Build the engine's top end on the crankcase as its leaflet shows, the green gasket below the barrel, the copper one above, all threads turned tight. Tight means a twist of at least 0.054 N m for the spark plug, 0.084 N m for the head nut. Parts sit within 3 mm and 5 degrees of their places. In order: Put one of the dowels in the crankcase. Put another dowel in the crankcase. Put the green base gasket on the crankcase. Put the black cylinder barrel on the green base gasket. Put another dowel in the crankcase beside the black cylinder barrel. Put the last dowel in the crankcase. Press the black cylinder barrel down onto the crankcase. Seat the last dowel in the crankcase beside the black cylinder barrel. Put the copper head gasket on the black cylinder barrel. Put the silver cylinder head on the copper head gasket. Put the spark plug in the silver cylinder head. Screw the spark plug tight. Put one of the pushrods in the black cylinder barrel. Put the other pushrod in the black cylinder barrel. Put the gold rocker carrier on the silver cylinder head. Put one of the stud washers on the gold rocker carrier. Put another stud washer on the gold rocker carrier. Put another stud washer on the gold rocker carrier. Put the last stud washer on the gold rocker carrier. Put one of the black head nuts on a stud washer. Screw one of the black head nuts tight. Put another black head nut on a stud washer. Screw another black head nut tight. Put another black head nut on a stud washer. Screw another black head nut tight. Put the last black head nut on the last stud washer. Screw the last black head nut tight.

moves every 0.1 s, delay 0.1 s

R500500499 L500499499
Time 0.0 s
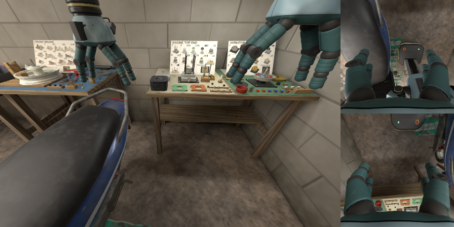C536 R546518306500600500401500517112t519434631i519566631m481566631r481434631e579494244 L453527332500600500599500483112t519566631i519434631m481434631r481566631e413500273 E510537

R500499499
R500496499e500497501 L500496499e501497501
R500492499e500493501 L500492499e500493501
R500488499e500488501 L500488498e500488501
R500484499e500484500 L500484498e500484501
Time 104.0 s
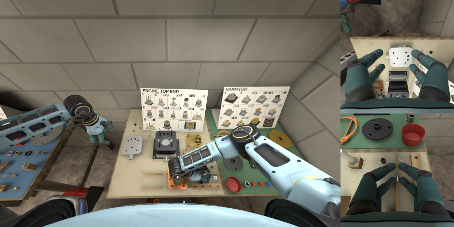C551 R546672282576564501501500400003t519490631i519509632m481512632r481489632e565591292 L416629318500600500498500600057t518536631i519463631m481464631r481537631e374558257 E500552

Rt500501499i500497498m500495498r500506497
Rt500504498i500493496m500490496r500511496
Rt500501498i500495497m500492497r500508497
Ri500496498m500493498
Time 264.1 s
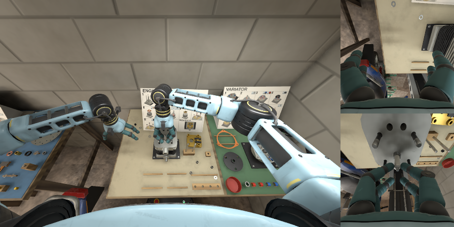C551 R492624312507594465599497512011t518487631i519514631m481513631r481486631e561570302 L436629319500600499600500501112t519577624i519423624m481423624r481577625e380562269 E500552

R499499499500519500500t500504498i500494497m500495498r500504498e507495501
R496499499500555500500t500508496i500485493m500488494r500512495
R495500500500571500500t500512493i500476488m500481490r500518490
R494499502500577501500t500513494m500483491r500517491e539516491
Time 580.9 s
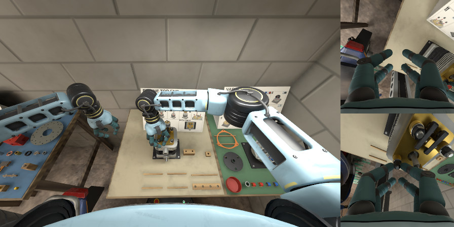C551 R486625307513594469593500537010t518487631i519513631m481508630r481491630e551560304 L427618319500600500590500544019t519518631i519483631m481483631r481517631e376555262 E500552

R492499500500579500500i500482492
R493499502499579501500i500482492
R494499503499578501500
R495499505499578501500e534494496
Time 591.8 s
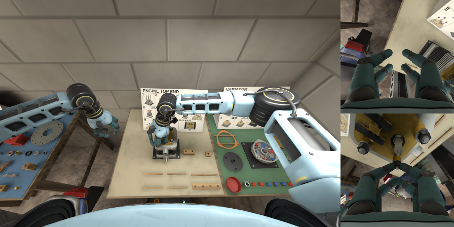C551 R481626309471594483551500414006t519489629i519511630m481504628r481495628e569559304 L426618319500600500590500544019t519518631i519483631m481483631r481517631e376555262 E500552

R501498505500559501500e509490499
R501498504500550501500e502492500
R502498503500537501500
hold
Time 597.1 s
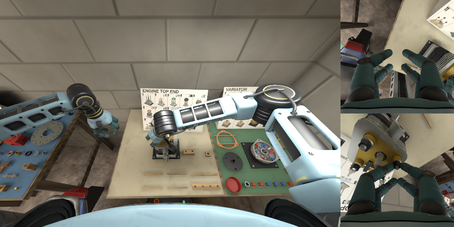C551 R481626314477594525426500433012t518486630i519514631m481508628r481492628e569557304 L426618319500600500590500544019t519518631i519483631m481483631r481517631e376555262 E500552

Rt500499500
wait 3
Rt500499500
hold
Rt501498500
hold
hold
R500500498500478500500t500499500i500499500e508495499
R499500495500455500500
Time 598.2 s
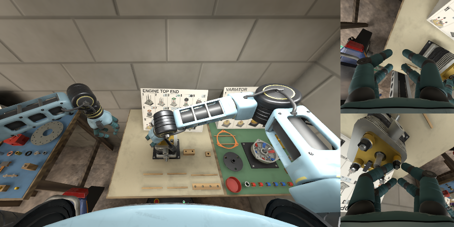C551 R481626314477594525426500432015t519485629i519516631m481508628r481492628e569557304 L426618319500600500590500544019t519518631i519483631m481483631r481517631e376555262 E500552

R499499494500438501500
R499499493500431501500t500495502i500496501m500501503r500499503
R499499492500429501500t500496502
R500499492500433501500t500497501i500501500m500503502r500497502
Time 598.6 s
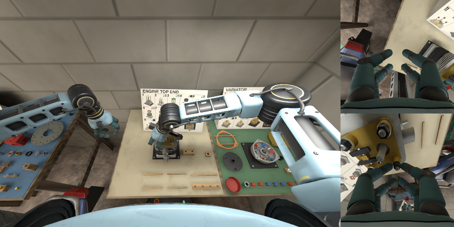C551 R480626312467594505484500401016t518483630i519514631m481509629r481491630e572556303 L426619319500600500590500544019t519518631i519483631m481483631r481517631e375555262 E500552

R500499494500451502500t500503499i500495498m500499499r500501499
Rt500508497i500489494m500492495r500508495
R501499498500489501500t500514495i500481491m500483491r500517491
Ri500481491
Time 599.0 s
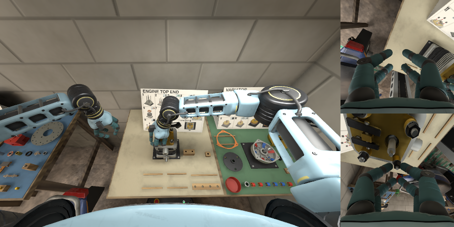C551 R480626310468594488535500406011t518486629i519512630m481507629r481493629e572558303 L426619319500600500590500544019t519518631i519483631m481483631r481517631e376555262 E500552

Rm500487494r500513494
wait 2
Rt500515493i500472484m500477486r500523486
Rt500524486i500461470m500466473r500534473
R501499500500503500500t500525486i500460469m500466472r500535472
R501499501500509500500t500525485m500466471r500535471
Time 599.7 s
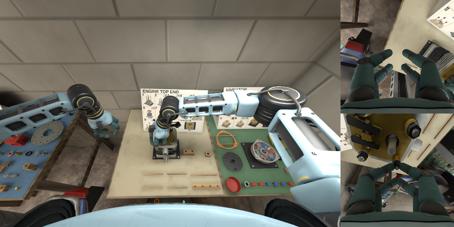C551 R480626310468594487537499407006t518488628i519511630m481504628r481495628e571558304 L426619319500600500590500544019t519518631i519483631m481483631r481517631e376555262 E500552

R501498502500521500500
R501498503501537500500t500524486i500460468
R501498504501546500500
R501498504500546500500e500491501
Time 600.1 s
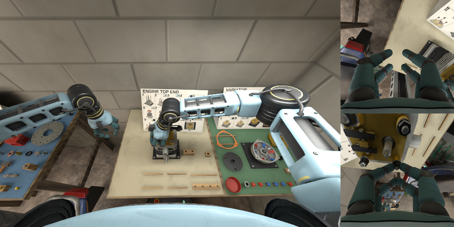C551 R480626311466594496510500401006t518488628i519511630m481504628r481495628e573557303 L426619319500600500590500544019t519518631i519483631m481483631r481517631e376555262 E500552

R502498503500535500500
R502498502500521500500
hold
R501499500
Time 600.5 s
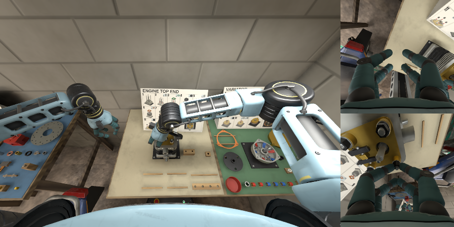C551 R480626312467594509474500404006t517488629i519511630m481504628r481495628e572554304 L426618319500600500590500544019t519518631i519483631m481483631r481517631e376554262 E500552

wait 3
Rt501513494i500477487m500480488r500520488
Rt501500500i500501500m500501500r500501500
Rt500498500i500502500m500502500r500498500
Rt500498500i500502500m500502500r500498500
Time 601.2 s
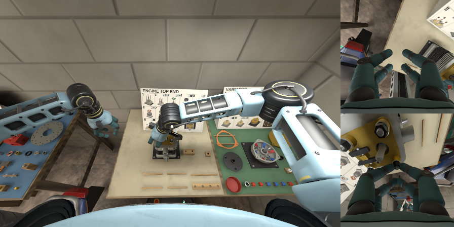C551 R480626312467594509472500404008t517487629i519511630m481505629r481495629e572554304 L426618319500600500590500544019t519518631i519483631m481483631r481517631e376555262 E500552

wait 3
Rt500502499
hold
Rt500502500i500498499
Rt500502500
Rt500502500
Rt500502500
Rt500503500i500498499
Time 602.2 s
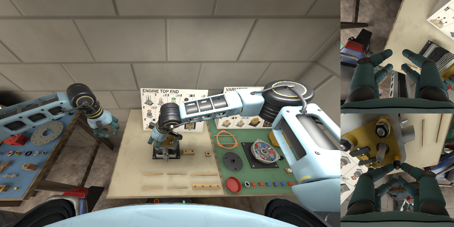C551 R480626312468594509472500404011t517487630i519514630m481508629r481492629e572554304 L426618319500600500590500544019t519518631i519483631m481483631r481517631e376555262 E500552

hold
Rt500503499
R501499498500497500500t501498501i500501500m500504502r500496502
R501499497500483500500t501502500i500494499m500498500r500503500
R501499495500468500500t501506498i500487495m500490496r500510496
R501500496500470501500t501511495i500482492m500484492r500516492
R501500497500481501500t500510496i500484493
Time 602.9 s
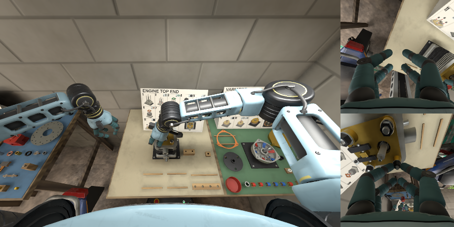C551 R480625312467594504487500401010t518487630i519513630m481507629r481493629e573554304 L426618319500600500590500544019t519518631i519483631m481483631r481517631e376554262 E500552

Rt500510496i500484493m500486493r500514493
hold
R501499499
hold
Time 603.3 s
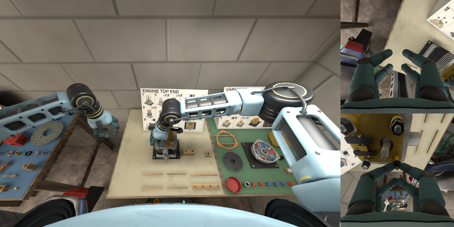C551 R480626311466594498504500400008t519488629i519512630m481505629r481494629e573555303 L426618319500600500590500544019t519518631i519483631m481483631r481517631e376554262 E500552

hold
Rt500517492i500473485m500477485r500524485
Rt500526485i500462472m500466472r500535472
R501499500500508500500t500526484i500461471m500465471r500535471
R502499501500523500500i500461470
R502499502500535500500m500465471
R502499503500539500500
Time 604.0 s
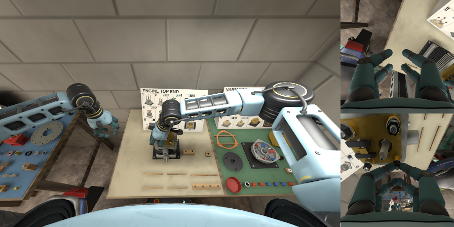C551 R480626311466594503490499401006t519489629i519511630m481505628r481496628e573555303 L426618319500600500590500544019t519518631i519483631m481483631r481517631e376554262 E500552

R502499502500532500500
R502499501501520500500e496498501
hold
R501499499500504500500
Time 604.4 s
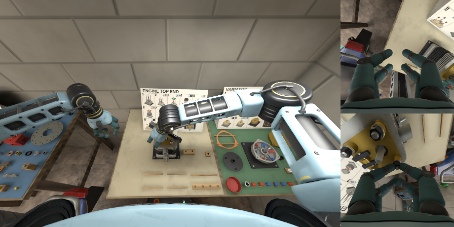C551 R480626313469594514458500409007t518489629i519511630m481505628r481496628e572555304 L426618319500600500590500544019t519518631i519483631m481483631r481517631e376555262 E500552

hold
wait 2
Rt501514494i500478488m500480488r500520488
Rt501500500i500501500m500500499r500501500
Rt500498500i500502500m500502500r500498500
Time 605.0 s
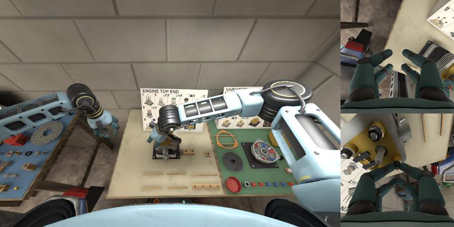C551 R480626313469594514457499410007t517488629i519511630m481505628r481496628e571554304 L426618319500600500590500544019t519518631i519483631m481483631r481517631e376555262 E500552

Rt500497500i500503500m500503500r500497500
hold
hold
hold
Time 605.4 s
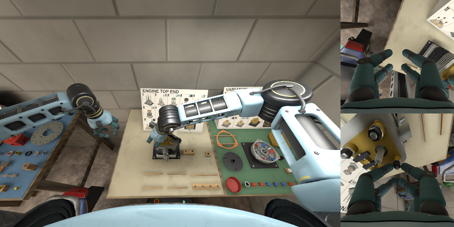C551 R480626313469594514456499410014t518485630i519515630m481509629r481492629e571554304 L426618319500600500590500544019t519518631i519483631m481483631r481517631e376555262 E500552

Rt500502500
hold
hold
Rt500502499
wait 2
R500500497500479500500t501497501i500498501m500501502r500498502
R500500495500461500500
R500499495500463501500m500501502
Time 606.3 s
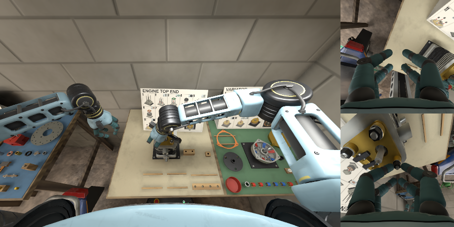C551 R480626313469594513461500408013t518486630i519515630m481509629r481492629e572554304 L426618319500600500590500544019t519518631i519483631m481483631r481517631e376555262 E500552

Rt500498501i500497501
R501499498501491501500i500496501
Rt500503499i500494498m500494498r500506498
Rt500509497i500487494m500487494r500513494
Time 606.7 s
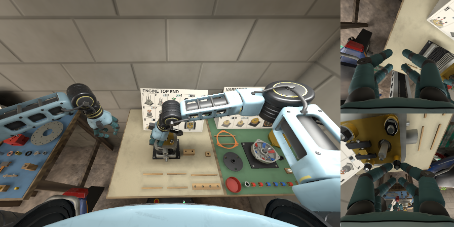C551 R480626311466594502492499400014t518483631i519513632m481510631r481490631e573555303 L426618319500600500590500544019t519518631i519483631m481483631r481517631e375555262 E500552

R501500500500500500500t500513495i500482490m500482491r500518491
Rt500510496
Rt500510496i500482491m500485492r500516492
Rt500517492i500471483m500475484r500526484
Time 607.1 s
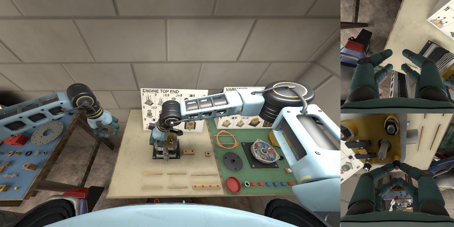C551 R480626311466594502493500400008t518487629i519511630m481505629r481494629e573555304 L426618319500600500590500544019t519518631i519483631m481483631r481517631e376555262 E500552

Rt500525485i500460469m500464470r500536470
R502499500500508500500t500526485i500459468m500463469r500537469
R502499502500523500500
R503499503500535500500i500459467e496495501
R503499503500539500500 Le500502500
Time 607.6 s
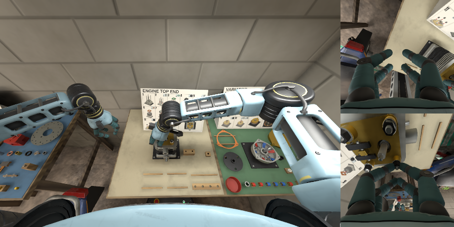C551 R480626312466594505484499401006t518489629i519511630m481505629r481496629e573555303 L426618319500600500590500544019t519518631i519483631m481483631r481517631e376555262 E500552

R503499502501532500500t501525485
R502499501501520500500i500460468
hold
R501499500500504500500
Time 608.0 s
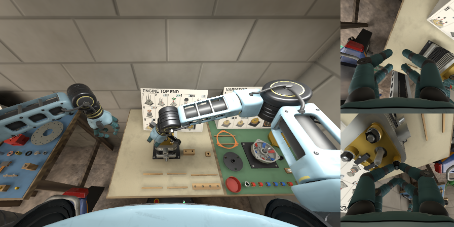C551 R481626313470594517450500414007t517488629i519511630m481505629r481496629e571554304 L426618319500600500590500544019t519518631i519483631m481483631r481517631e376555263 E500552

hold
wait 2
Rt501514493i500477487m500479487r500521487
Rt500501500i500501500m500499500r500499500
Rt500498500i500502500m500502500r500498500
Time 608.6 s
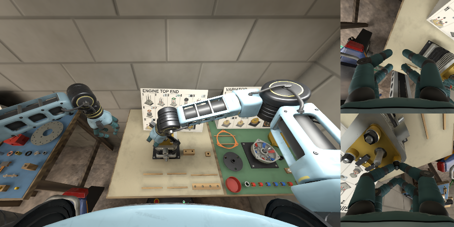C551 R481626313471594518447500415007t517487629i519511630m481505629r481495629e571554304 L426618319500600500590500544019t519518631i519483631m481483631r481517631e376555262 E500552

Rt500496500i500503500m500504500r500497500
Rt500497500
hold
Rt500502500
R501499499
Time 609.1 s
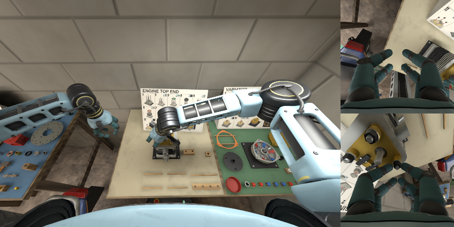C551 R481626313471594518447500415015t517484630i519515631m481509629r481492629e571554304 L426618319500600500590500544019t519518631i519483631m481483631r481517631e376555262 E500552

hold
hold
Rt500501500
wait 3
R501491499t500502499
R502482499500499500500t500500499i500501499m500501500r500498500
R505472500500496500500e507483499 Le501500502
